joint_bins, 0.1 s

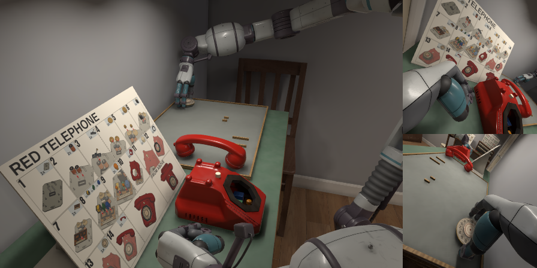R joints 25 69 -14 64 113 -69 -85, 546 -724 33, 1 1 -100, 60 80 2, 94, tips 21 1 153, 30 116 155, 6 116 155. L joints 61 24 -41 49 113 -71 -15, 774 87 47, -52 -74 -41, -84 54 8, 0, tips 29 -53 100, 26 -59 153, 8 -54 93. Torso joints 523. Base. Camera 924 523 503, -31 -84 -44, -94 34 1

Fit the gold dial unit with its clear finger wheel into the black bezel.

128 128 128 128 128 128 128 186 128 130 128 128 126 128 128 127 128 128 128 128 128 128 128 128 0 128 128 128 128 128 128 128 128 128 128 128 128 128
